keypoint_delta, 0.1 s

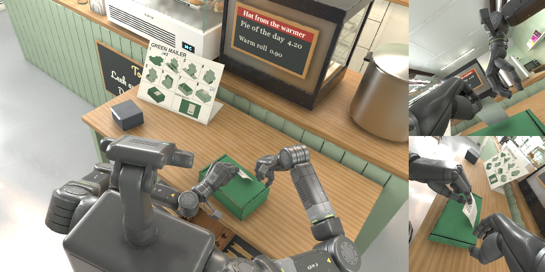R 260 946 750, 5 99 -11, -46 12 88, 23, tips 15 28 124, 21 65 125, 4 66 125, -13 66 122, -27 69 109. L 159 933 779, 66 47 59, -28 88 -39, 0, tips 15 -44 123, 17 -53 124, 7 -45 63, -10 -43 56, -22 -41 51. Base. Camera 1896, 3 70 72, 100 -5 0

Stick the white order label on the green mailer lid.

R483509526502500496498501504t500500500i500500500m500500500r500500500l500500500 L496517497500498499499498500t505474487i507532480m500500500r500500500l500500500 B500500500
